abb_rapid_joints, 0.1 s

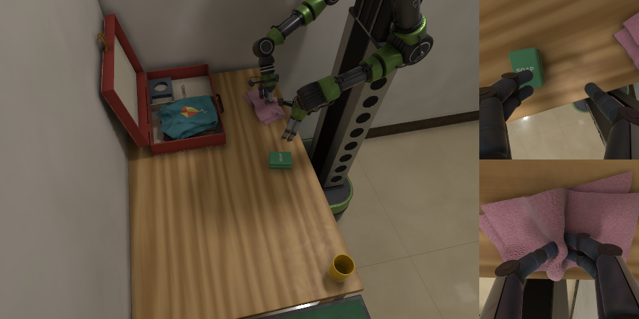R joints -23 -25 95 43 -65 89, 243 -76 30, 0 0 -100, 13 -99 0, 2, tips 0 -9 142, 12 10 145, -12 11 144. L joints 11 -38 117 34 -93 45, 230 178 115, 25 -2 -97, -43 -90 -9, 70, tips 0 44 146, 12 -43 147, -12 -43 147. Torso joints 777. Base. Camera 591 953 1050, -13 -58 -80, -98 21 1
T_ROB_R: MoveAbsJ [-23.4,-24.6,95.3,42.9,-65.2,89.3], vmax, fine, tool0;
T_ROB_R: g_MoveTo 2.2;
T_ROB_R: Set_thumb [0.0,-8.7,141.7];
T_ROB_R: Set_index [11.5,10.4,144.6];
T_ROB_R: Set_middle [-11.5,10.7,144.3];
T_ROB_L: MoveAbsJ [11.2,-38.0,117.0,34.3,-92.6,45.0], vmax, fine, tool0;
T_ROB_L: g_MoveTo 69.7;
T_ROB_L: Set_thumb [0.0,44.2,145.7];
T_ROB_L: Set_index [11.5,-42.6,146.7];
T_ROB_L: Set_middle [-11.5,-42.7,146.6];
Set_torso [777.1];
Set_base [0.0,0.0,0.0];

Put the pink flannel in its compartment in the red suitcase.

T_ROB_R: MoveAbsJ [-23.3,-26.8,103.2,41.3,-69.5,93.4], vmax, fine, tool0;
T_ROB_R: g_MoveTo 0.0;
T_ROB_R: Set_thumb [0.0,13.3,128.7];
T_ROB_R: Set_index [11.5,-8.2,135.8];
T_ROB_R: Set_middle [-11.5,-8.1,135.4];
T_ROB_L: g_MoveTo 69.9;
T_ROB_L: Set_thumb [0.0,44.4,145.8];
T_ROB_L: Set_index [11.5,-42.3,146.7];
T_ROB_L: Set_middle [-11.5,-43.0,146.6];
Set_base [0.0,-0.2,0.0];
